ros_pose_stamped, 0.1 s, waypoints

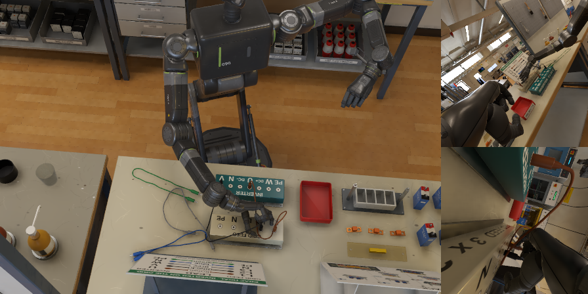R 685 -66 73, 87 25 -42, -27 96 0, 40, tips 14 9 117, 15 86 118, 6 43 74, -10 40 65, -22 40 58. L 358 351 251, 24 -35 -90, -52 74 -43, 10, tips 17 -29 106, 17 -65 108, 6 -43 74, -10 -40 66, -21 -39 60. Base. Camera 1291 -405 1716, -51 15 -85, 26 97 1
right_pose: {position: {x: 0.6848, y: -0.0662, z: 0.0732}, orientation: {x: -0.117, y: 0.835, z: 0.073, w: 0.532}}
right_gripper: {position: 0.0400}
right_thumb: {thumb_x: 0.0142, thumb_y: 0.0094, thumb_z: 0.1166}
right_index: {index_x: 0.0152, index_y: 0.0856, index_z: 0.1180}
right_middle: {middle_x: 0.0062, middle_y: 0.0432, middle_z: 0.0737}
right_ring: {ring_x: -0.0099, ring_y: 0.0400, ring_z: 0.0651}
right_little: {little_x: -0.0219, little_y: 0.0399, little_z: 0.0577}
left_pose: {position: {x: 0.3580, y: 0.3511, z: 0.2511}, orientation: {x: -0.294, y: 0.931, z: -0.209, w: 0.064}}
left_gripper: {position: 0.0105}
left_thumb: {thumb_x: 0.0172, thumb_y: -0.0288, thumb_z: 0.1064}
left_index: {index_x: 0.0175, index_y: -0.0654, index_z: 0.1079}
left_middle: {middle_x: 0.0063, middle_y: -0.0432, middle_z: 0.0740}
left_ring: {ring_x: -0.0098, ring_y: -0.0398, ring_z: 0.0659}
left_little: {little_x: -0.0215, little_y: -0.0389, little_z: 0.0595}
base: {forward: 0.0000, left: 0.0000, turn_left: 0.000}

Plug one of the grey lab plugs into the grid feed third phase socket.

right_pose: {position: {x: 0.6843, y: -0.0661, z: 0.0733}, orientation: {x: -0.120, y: 0.834, z: 0.069, w: 0.535}}
right_gripper: {position: 0.0399}
right_thumb: {thumb_x: 0.0144, thumb_y: 0.0085, thumb_z: 0.1172}
right_index: {index_x: 0.0147, index_y: 0.0855, index_z: 0.1182}
right_middle: {middle_x: 0.0066, middle_y: 0.0432, middle_z: 0.0743}
right_ring: {ring_x: -0.0100, ring_y: 0.0405, ring_z: 0.0650}
right_little: {little_x: -0.0209, little_y: 0.0397, little_z: 0.0589}
left_pose: {position: {x: 0.3578, y: 0.3510, z: 0.2512}, orientation: {x: -0.295, y: 0.931, z: -0.206, w: 0.064}}
left_gripper: {position: 0.0117}
left_thumb: {thumb_x: 0.0172, thumb_y: -0.0289, thumb_z: 0.1064}
left_index: {index_x: 0.0179, index_y: -0.0652, index_z: 0.1076}
left_middle: {middle_x: 0.0063, middle_y: -0.0433, middle_z: 0.0733}
left_ring: {ring_x: -0.0099, ring_y: -0.0398, ring_z: 0.0658}
left_little: {little_x: -0.0211, little_y: -0.0394, little_z: 0.0592}
base: {forward: 0.0000, left: -0.0002, turn_left: 0.001}
